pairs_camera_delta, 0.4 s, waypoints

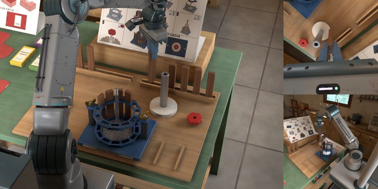R 38 -142 1603, 0 75 66, -52 -57 64, 11. Base. Camera 1186, 1 -75 -66

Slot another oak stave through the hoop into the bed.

position x=-28 y=+16 z=-75 rotation rx=+0.1 ry=-27.6 rz=-24.1 grip=-11 | base forward=+0 left=+0 turn_left=+0.0
